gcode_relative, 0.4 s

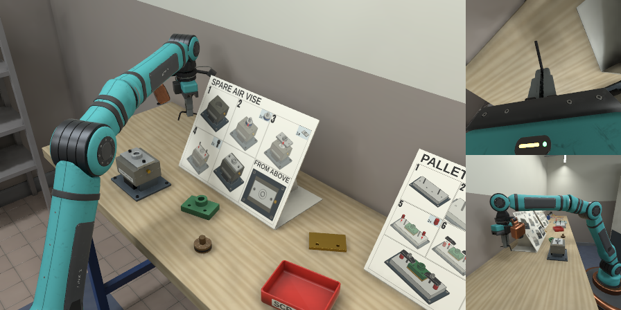R 845 351 979, 0 -1 -100, -47 -88 0, 4. Camera -73 -764 1678, 61 60 -52, 69 -72 -3

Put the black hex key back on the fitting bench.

G91 G1 X1.3 Y0.9 Z-46.4 A0.0 B-0.1 C1.7 S0.3
